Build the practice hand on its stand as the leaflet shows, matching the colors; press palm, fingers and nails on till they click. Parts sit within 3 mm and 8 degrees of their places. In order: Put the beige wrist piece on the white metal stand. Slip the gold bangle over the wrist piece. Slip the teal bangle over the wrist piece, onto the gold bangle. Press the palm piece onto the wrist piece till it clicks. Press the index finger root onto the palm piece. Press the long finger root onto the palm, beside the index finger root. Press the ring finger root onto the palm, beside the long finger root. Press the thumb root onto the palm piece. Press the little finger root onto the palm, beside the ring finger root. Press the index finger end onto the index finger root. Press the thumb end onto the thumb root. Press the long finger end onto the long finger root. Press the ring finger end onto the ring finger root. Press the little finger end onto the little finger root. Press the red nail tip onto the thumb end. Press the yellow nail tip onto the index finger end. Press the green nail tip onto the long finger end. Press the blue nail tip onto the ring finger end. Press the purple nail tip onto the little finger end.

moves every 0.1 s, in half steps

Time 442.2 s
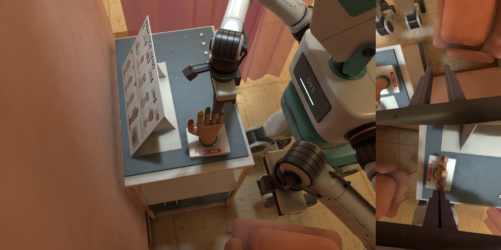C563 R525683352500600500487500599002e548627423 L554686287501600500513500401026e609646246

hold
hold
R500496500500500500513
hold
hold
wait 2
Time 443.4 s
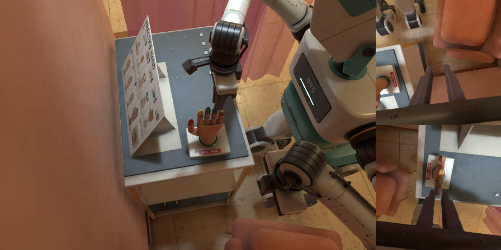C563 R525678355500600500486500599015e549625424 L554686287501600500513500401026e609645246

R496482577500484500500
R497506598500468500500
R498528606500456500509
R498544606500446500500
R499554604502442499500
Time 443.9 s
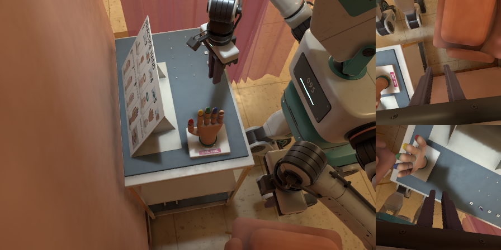C563 R524683383500600499450501587015e548630450 L554685287501600500513500401026e609646246

R500560599502442499500e505548595
R501564597502442499500e512550591
R501566597502442499500e515558588
R500568595502442499500e522562583
R501570592502442499500e529564579
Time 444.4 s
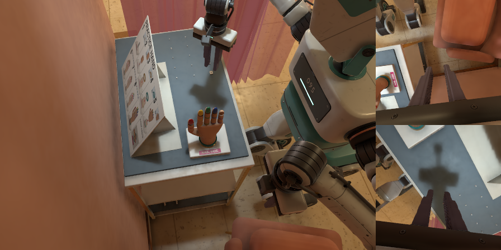C563 R524702410500600500412500547024e552645476 L554686287501600500513500401026e609646246

R501570592502442499500e536564576
R502568594500442500500e547560571
R504568594500442500500
R504568594502442499500
R503564592502452499500
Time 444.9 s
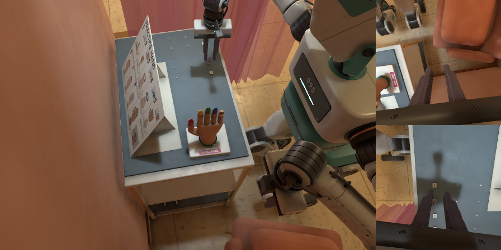C563 R525721436500600499400500494024e566663496 L554686287501600500513500401026e609646246

R505556585502468499500
R503542566502484499500
R501528542502494499500
R501516523
hold
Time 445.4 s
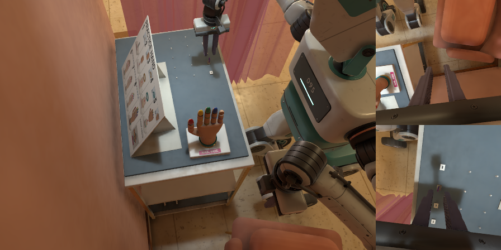C563 R526730449500600500402500483024e577672503 L554685287501600500513500401026e609646246

hold
hold
hold
R500508500
R498518501
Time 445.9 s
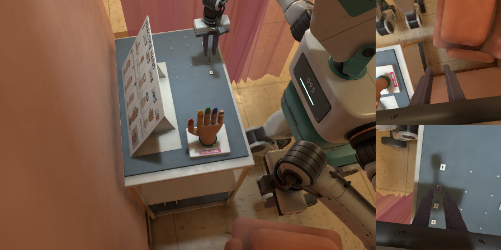C563 R526731449500600500402500483024e577672503 L554685287501600500513500401026e609646246

R498528501
R500532500
R502528499
R500518500
R500510500
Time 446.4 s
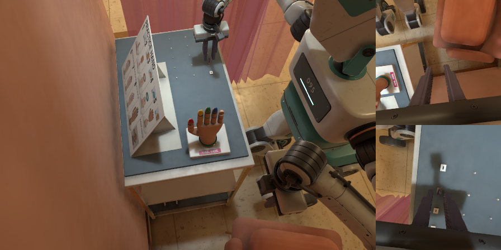C563 R526738449501600500402501483024e577673503 L554685287501600500513500401026e609646246

hold
hold
R500498500500498500476
hold
hold
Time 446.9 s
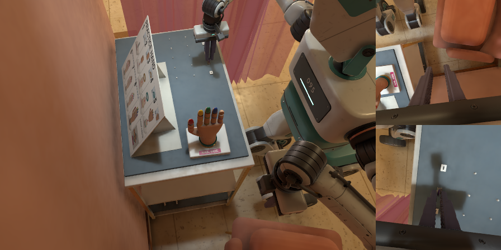C563 R526738449500600500402500482002e577674503 L554685287501600500513500401026e609646246

hold
hold
hold
R499488498
R500474494500502500500
